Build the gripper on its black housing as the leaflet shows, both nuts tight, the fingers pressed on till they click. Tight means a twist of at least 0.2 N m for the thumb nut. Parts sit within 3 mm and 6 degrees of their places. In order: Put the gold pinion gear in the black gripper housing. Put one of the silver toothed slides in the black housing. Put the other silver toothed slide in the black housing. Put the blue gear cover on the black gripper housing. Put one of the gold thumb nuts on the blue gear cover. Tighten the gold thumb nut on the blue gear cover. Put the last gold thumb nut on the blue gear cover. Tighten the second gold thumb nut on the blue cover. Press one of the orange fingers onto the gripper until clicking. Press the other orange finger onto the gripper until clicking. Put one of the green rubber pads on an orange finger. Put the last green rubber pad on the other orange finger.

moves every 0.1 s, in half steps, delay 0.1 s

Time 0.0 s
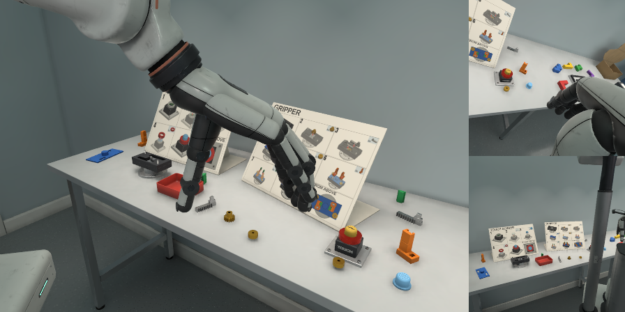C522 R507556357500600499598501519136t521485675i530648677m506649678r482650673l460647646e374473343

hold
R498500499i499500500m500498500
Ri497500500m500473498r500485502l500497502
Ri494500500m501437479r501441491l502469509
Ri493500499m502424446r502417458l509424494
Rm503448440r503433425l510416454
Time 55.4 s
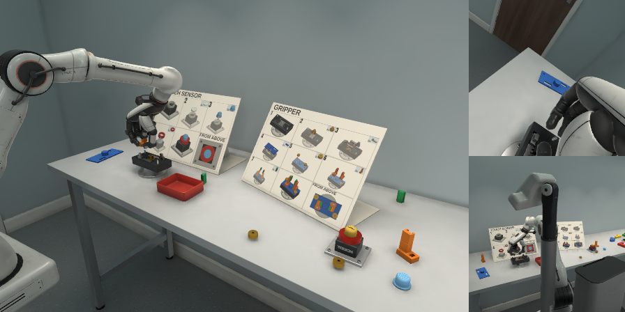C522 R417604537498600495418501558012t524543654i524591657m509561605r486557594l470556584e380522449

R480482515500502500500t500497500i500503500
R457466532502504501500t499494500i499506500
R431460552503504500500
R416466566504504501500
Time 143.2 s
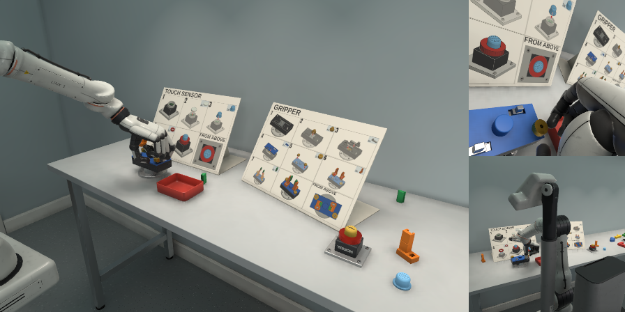C522 R436611518505600501599495515015t524540655i524592656m509562606r486557593l470555585e353508425

R503498534i500501501
R495496540i500501501
R490498536t506506498
R469498518t506508498
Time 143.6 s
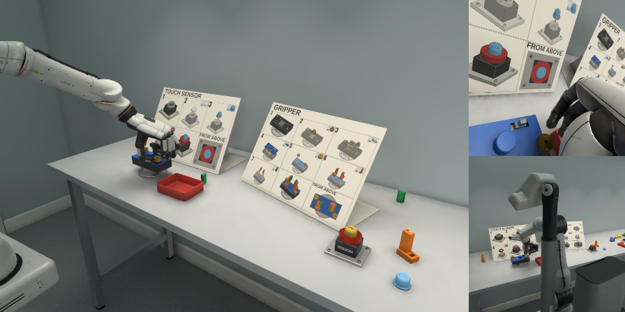C522 R437611525505600501599495515021t522535656i524593657m509562606r486557593l470555585e356509430

R455500494t503507498
R472498474t500501500
R498498465t499499501
R504502454t498498500
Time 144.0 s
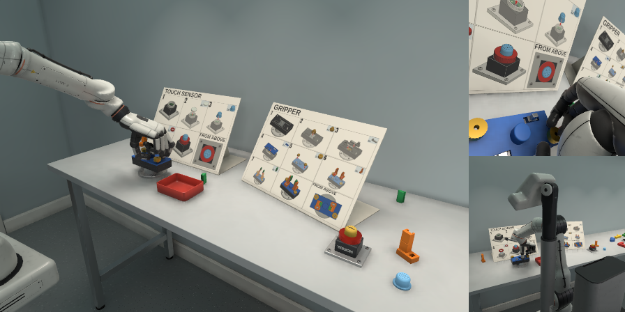C522 R431611523506600501599494515016t526542654i524597658m509562606r486557593l470555585e353508426

R508500460i500495498
R532500480t499499500i500494498
R547498506
R528500523i500499500
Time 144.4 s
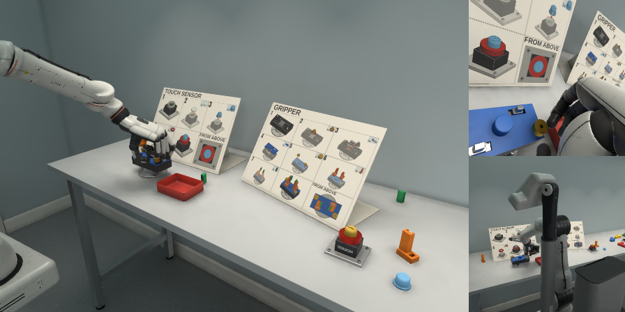C522 R436611518505600501599495515016t524540654i524592656m509562606r486557593l470555585e354508425

R501498533i500501500
R495496540
R496498533t506506499
R490498502t506508498
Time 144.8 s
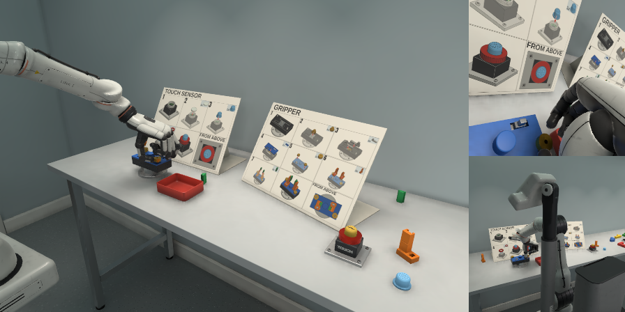C522 R437611525505600501599495515022t522534656i524593656m509562606r486557593l470555585e356509430

R483500473t504508498
R486498476t501506498
Rt499503499
hold
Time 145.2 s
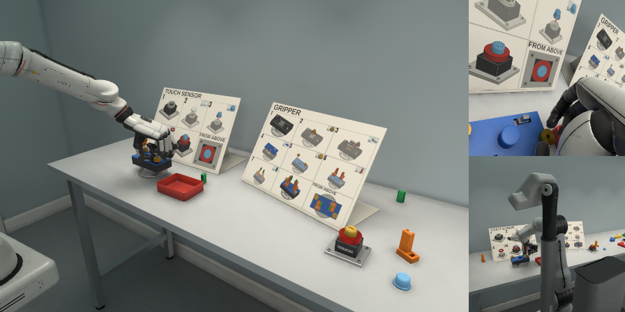C522 R435611522505600502599494514013t527543654i524593656m509562606r486557593l470555585e354509427

Rt498500500
Rt498499500
hold
Rt499499500
R500498497t500498501
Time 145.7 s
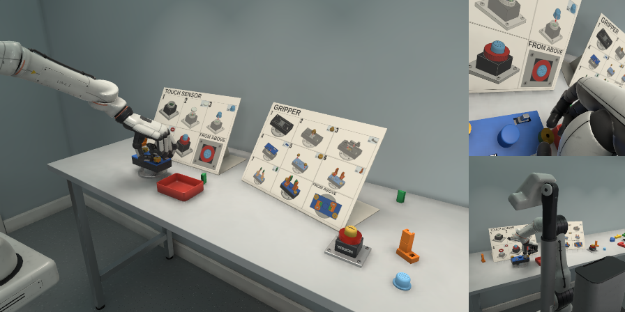C522 R435611522505600501599495514015t524541654i524593656m509562606r486557593l470555585e354509427

Rt500498501
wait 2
R483500511
R468500523
R481500505
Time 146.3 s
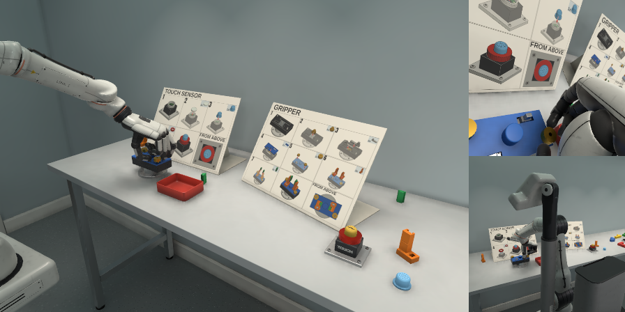C522 R431611524505600502599495514017t524541655i524596657m509562606r486557593l470555585e354509427

R499500476
R505500457i500496499
R505500457i500494499
R526500475i501493498
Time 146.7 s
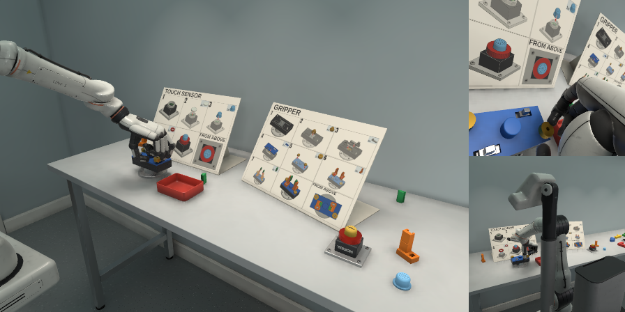C522 R432611518505600501599495514017t524540655i524595657m509562606r486557593l470555585e352508423

R548498499i501494498
R534500518i500499500
R504500532i500502501
R494498539
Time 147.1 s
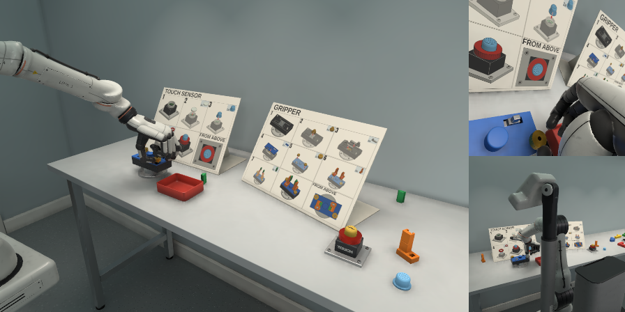C522 R438611521504600501599496515019t520536655i525592656m509562606r486557593l470555585e355509427

R494498539t505505499
R474498522t505507498
R454500498t503507498
R467498477500500500500t500502500
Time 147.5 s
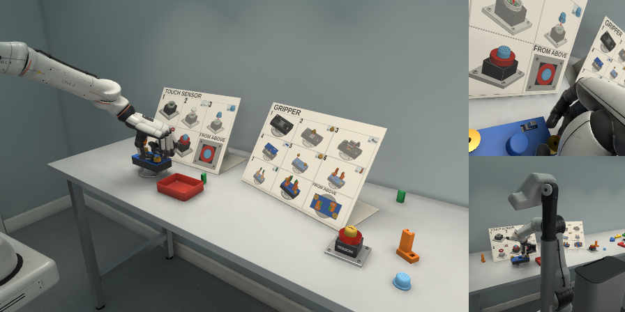C522 R432611526505600501599495514015t526541654i525593657m509562606r486557593l470555585e354509429

R495498465t499499501
R505500457
R505500457i499495498
R526500475i499494498
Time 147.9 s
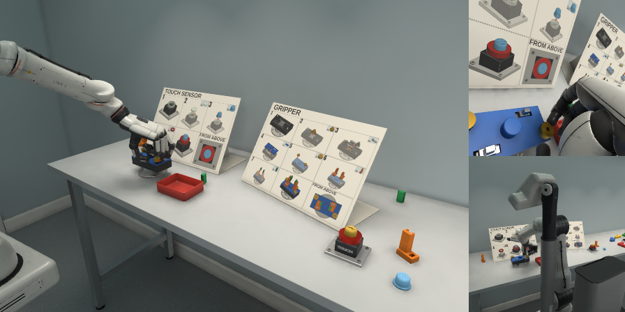C522 R432611518505600501599495515017t525541655i524596657m509562606r486557593l470555585e352508423

R548498499i500495498
R534500518i500499500
R504498532i500501500
R494496539
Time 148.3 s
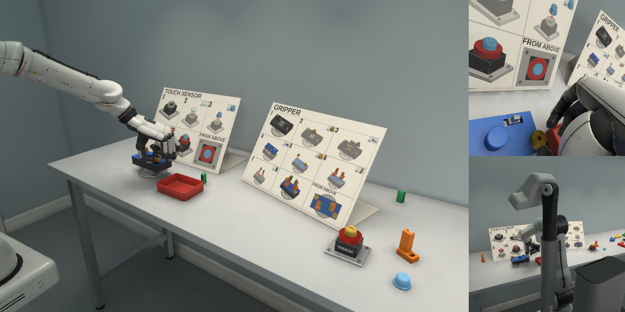C522 R438611521504600501599496515020t521536656i524592656m509562606r486557593l470555585e355509427

R494500539t504505499
R474500522t504507498
R454500498t503507497
R467496477t501502499
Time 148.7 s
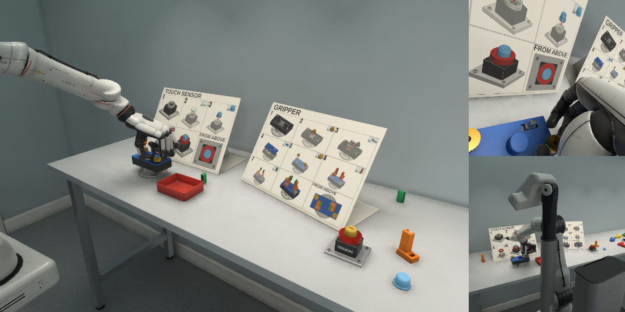C522 R432612526505600501599495514015t525541654i524593656m509562606r486557593l470555585e354509429

R495498465t499499500
R505500457
R505500457i500494499
R526500475i501493498
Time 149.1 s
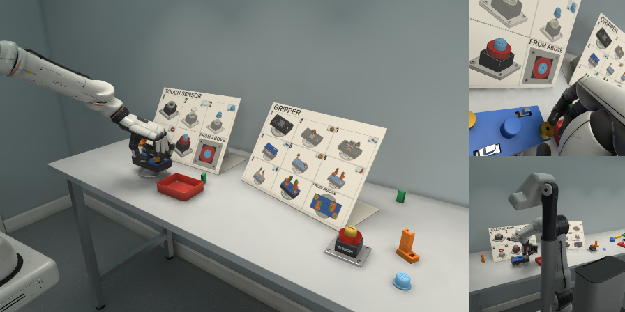C522 R432611518505600501599495515017t524541654i524595657m509562606r486557593l470555585e352508423

R547498500
R534500518i500500499
R506498534i499501500
R495498540
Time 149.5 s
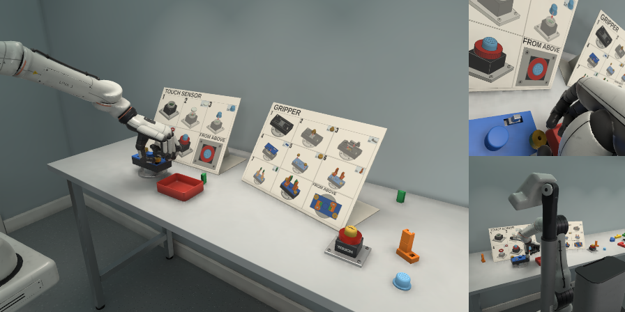C522 R438611521504600501599496515019t520537655i524592656m509562606r486557593l470555585e355509427

R494498539t505504500i500501501
R475498521t505507499
R454500498t503507499
R467498477t501502500
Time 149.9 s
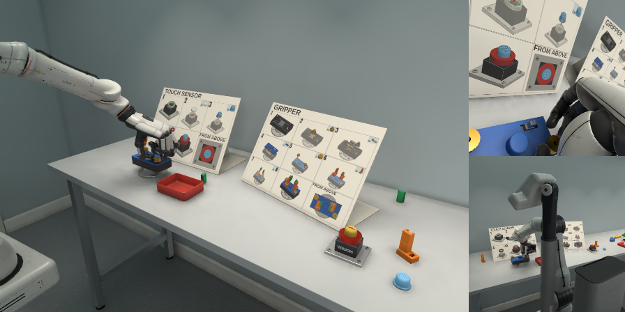C522 R432612526505600501599495514015t525541654i524593657m509562606r486557593l470555585e354509429

R495498465t499499500
R506500455
R505500457i500495498
R525500476i500494498
